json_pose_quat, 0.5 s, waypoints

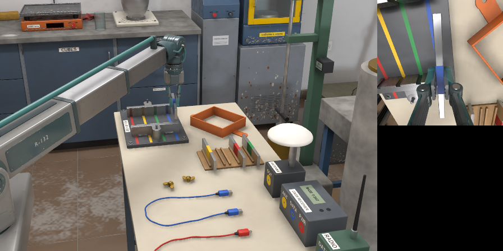R 640 680 113, 0 0 -100, 99 -11 0, 10. Base. Camera 341 -971 804, 19 88 -43, 98 -21 0
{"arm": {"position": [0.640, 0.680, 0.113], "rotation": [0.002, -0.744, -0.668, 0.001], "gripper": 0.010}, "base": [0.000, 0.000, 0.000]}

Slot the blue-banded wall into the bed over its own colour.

{"arm": {"position": [0.631, 0.712, 0.101], "rotation": [0.002, -0.706, -0.708, -0.003], "gripper": 0.000}}
